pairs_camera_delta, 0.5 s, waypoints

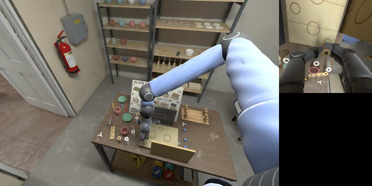R 36 283 850, -2 76 65, -11 65 -76, 10, tips 0 -19 175, 15 6 176, -15 21 178. Base. Camera 906, 0 -73 -68

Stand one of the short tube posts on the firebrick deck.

position x=+5 y=+20 z=+6 rotation rx=-0.3 ry=-0.2 rz=-0.3 grip=-10 thumb thumb_x=+0 thumb_y=+16 thumb_z=-7 index index_x=+0 index_y=-5 index_z=-2 middle middle_x=+0 middle_y=-19 middle_z=-7 | base forward=+0 left=+0 turn_left=+0.0
